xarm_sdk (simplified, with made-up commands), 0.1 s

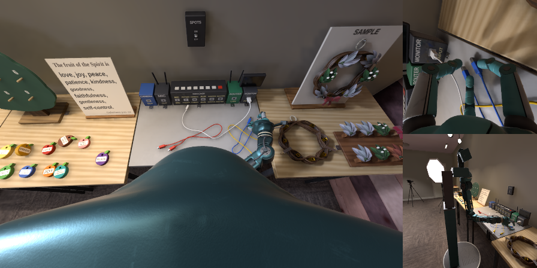R 488 -295 38, 74 -13 -66, -65 11 -75, 36, tips 0 -26 153, 22 13 152, -23 13 153. Base. Head 1 64. Camera 92 1 687, 44 1 -90, 2 -100 0
arm.set_servo_cartesian([487.7, -295.3, 37.6, -131.7, -0.1, -100.0])
arm.set_gripper_position(206)
arm.move_thumb(0.0, -26.0, 152.6)
arm.move_index(22.4, 12.9, 152.4)
arm.move_middle(-23.0, 13.3, 152.5)
base.move(0.0, 0.0, 0.0)
head.move(1.4, 64.2)

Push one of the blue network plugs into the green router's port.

arm.set_servo_cartesian([487.5, -295.3, 23.3, -132.1, -0.1, -100.0])
arm.set_gripper_position(150)
arm.move_thumb(0.0, -21.1, 152.6)
arm.move_index(18.4, 11.0, 152.4)
arm.move_middle(-19.0, 10.3, 152.5)
